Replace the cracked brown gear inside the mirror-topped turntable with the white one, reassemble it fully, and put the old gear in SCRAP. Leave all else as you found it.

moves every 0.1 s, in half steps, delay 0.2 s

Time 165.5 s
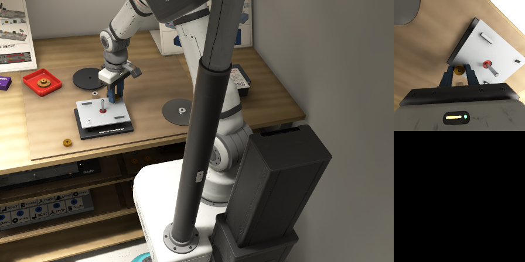C545 R460729511500600500446500416034e501600467

R500500500500456500500
R500500500500416500500
R500500500500398500500
R501500498500396500500
R501500498500394500500
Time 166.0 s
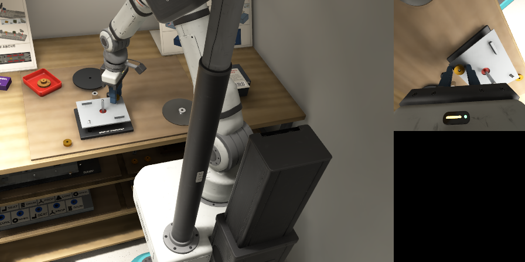C545 R460729512500600500493500400034e501600467

R500498500500394500500
R499498502500394500500
R500500500500394500500
R500500500498394499500
R500500500498396499500
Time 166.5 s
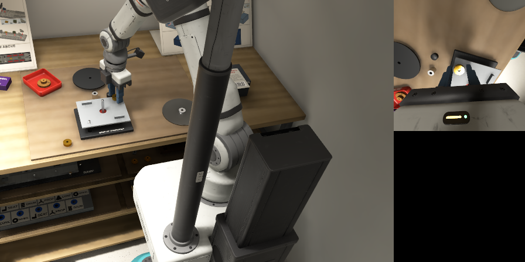C545 R460729511500600501579500439034e501600467

R500500500500396500500
R501500498500394500500
R500498500500394500500
R500498500500394500500
R500500500500394500500
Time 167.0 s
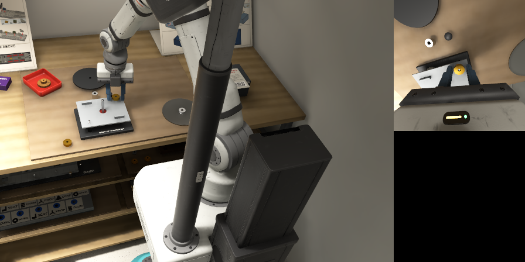C545 R460729511500600500595500532034e501600467

R500500500500396500500
R500500500500396500500
R500500500500394500500
R500500500500394500500
R500500500500394500500
